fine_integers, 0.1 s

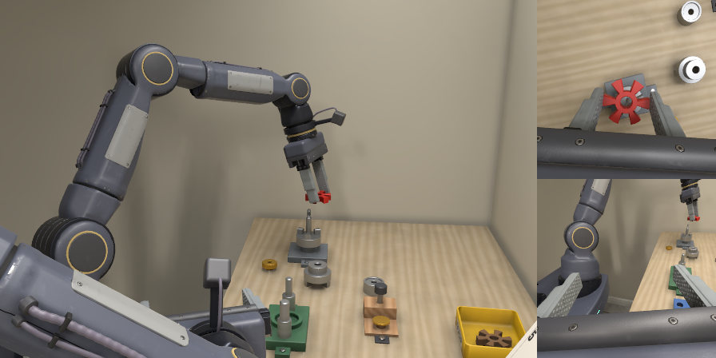R 353 -61 204, -39 92 -12, 92 39 2, 110. L 436 575 145, 30 -8 -95, -26 -96 0, 54. Base. Camera 550 -707 560, -16 94 -29, 99 17 0
35289,-6107,20367,-9640,-14848,-8832,11000,43569,57475,14538,30372,-4097,4816,5377,0,0,0

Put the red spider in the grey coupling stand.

35329,-6115,20352,-9641,-14851,-8840,11000,41948,57099,13639,29644,-6669,4691,4784,-1,3,0
